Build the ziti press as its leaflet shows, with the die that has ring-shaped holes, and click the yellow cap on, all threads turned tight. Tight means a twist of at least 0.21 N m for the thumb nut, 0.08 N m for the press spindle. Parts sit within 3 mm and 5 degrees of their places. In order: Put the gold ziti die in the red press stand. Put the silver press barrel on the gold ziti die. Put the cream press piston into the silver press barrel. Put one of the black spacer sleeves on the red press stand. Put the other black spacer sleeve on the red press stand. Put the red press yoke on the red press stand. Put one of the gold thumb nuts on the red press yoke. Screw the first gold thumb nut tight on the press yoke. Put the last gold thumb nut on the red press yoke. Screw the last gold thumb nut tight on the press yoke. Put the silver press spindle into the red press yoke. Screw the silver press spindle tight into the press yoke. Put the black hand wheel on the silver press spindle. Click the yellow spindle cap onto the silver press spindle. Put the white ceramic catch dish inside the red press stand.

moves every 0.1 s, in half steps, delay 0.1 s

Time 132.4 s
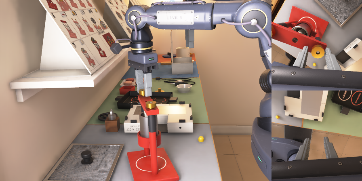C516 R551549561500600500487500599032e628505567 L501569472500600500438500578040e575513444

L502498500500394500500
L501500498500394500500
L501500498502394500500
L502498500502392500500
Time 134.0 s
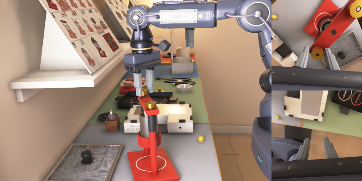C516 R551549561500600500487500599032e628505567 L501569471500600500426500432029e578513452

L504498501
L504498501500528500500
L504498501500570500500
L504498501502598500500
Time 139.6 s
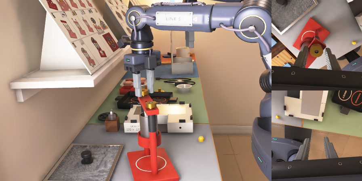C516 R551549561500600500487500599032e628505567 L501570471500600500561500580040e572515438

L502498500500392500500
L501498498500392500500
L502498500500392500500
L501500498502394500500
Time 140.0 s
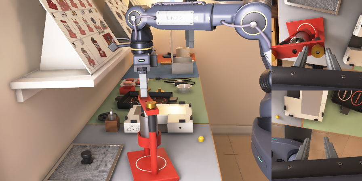C516 R551549561500600500487500599032e628505567 L501570472500600500486500599040e574514441

L503498497502390500500
L503498497500392500500
L502498500500394500500
L502498500500394500500
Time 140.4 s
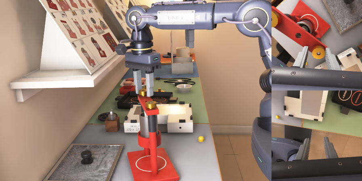C516 R551549561500600500487500599032e628505567 L501570471500600500420500560040e575513445

L502498500500390500500
L502500500500392500500
L502500500500392500500
L501498498500392500500
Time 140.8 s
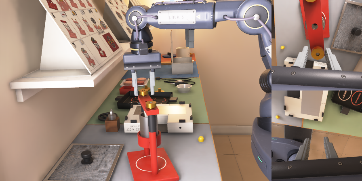C516 R551549561500600500487500599032e628505567 L501570471500600500401500484040e576513449

L502498500500390500500
L502498500500410500500
L504498499500454500500
hold
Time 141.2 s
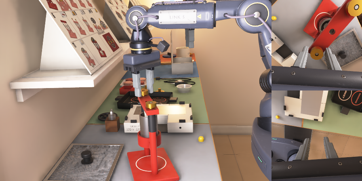C516 R551549561500600500487500599032e628505567 L501570472500600500428500430040e577513452

hold
hold
L502500500500500502485
hold
L501498498500500500500
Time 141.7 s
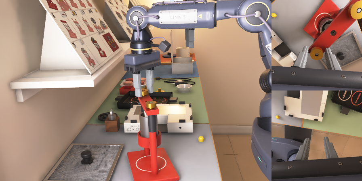C516 R551549561500600500487500599032e628505567 L501570472500600500428500430040e578513452

hold
hold
hold
L502500500500520500500
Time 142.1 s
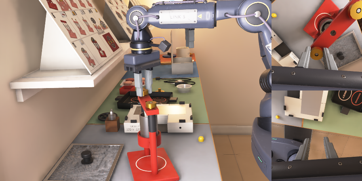C516 R551549561500600500487500599032e628505567 L501570471500600500428500430029e578513452

L502500500500562500500
L502500500500594500500
L502500500500604500500
L504500501500610500500
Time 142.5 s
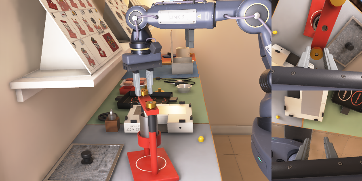C516 R551549561500600500487500599032e628505567 L501570471500600500402500481029e576513449

L506500500500610500500
L506500500502610500500
L508500500500610498500
L508500500500608498500
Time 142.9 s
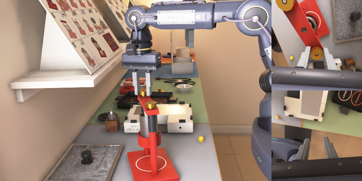C516 R551549561500600500487500599032e628505567 L500570471499600500418499557029e575513445

L510500500500608498500
L510500500500608498500
L512500497500610498500
L512500497499608496500
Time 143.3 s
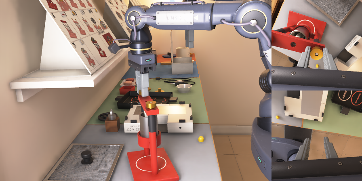C516 R551549561500600500487500599032e629505567 L500570472498600501482499598029e574514441

L513500495497610497500
L513500495497608497500
L513500493497606497500
L511500493497608497500
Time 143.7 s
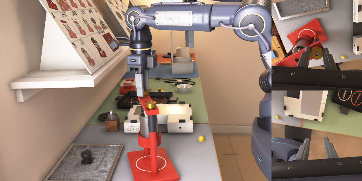C516 R551549561500600500487500599032e629505567 L500570472499600501558500581029e572515438

L510500491498608499500
L510500491498608499500
L510500489498608499500
L508500490496608499500
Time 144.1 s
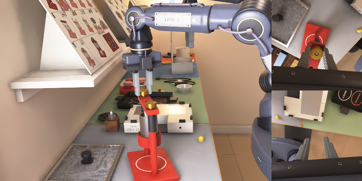C516 R551549561500600500487500599032e629505567 L501570473499600502599501516029e571516434

L508500490496608499500
L506500490498606499500
L506500490498610499500
L506500490498608500500
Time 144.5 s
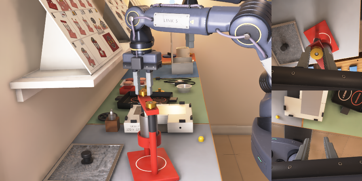C516 R551549561500600500487500599032e628505567 L501570472500600501580501440029e569518432

L504500491498606500500
L504500491498588500500
L504500491498548500500
hold
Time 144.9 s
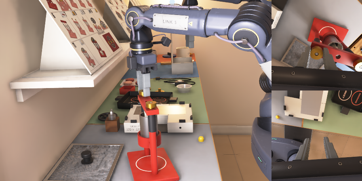C516 R551549561500600500487500599032e628505567 L501570472500600501533501406029e568519430

hold
L501498498500500500500
hold
hold
hold
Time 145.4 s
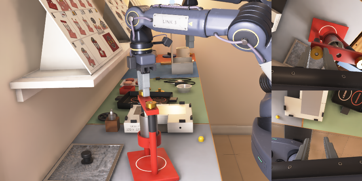C516 R551549561500600500487500599032e628505567 L501570472500600501532501405029e567519430

L502498500
hold
hold
hold
hold
L502498500500500500511
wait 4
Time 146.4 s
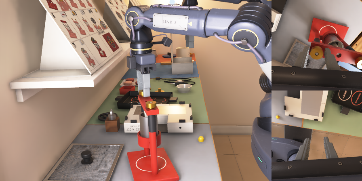C516 R551549561500600500487500599032e628505567 L501570472500600501532501405040e567519430

hold
L503500497500476500500
L502500493498432499500
L502498493500402498500
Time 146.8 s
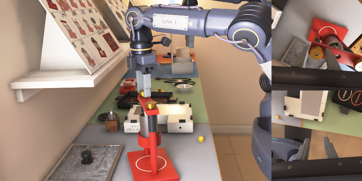C516 R551549561500600500487500599032e628505567 L501570472500600500552500415040e568519431

L503498495500392500500
L503498497500392500500
L502500500500392500500
L500500500500392500500
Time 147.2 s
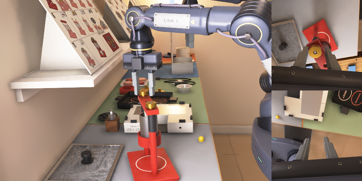C516 R551549561500600500487500599032e628505567 L501570471500600500597500477040e570517433

L501500498500390500500
L501498498500392500500
L501498498500392500500
L502498500500392500500
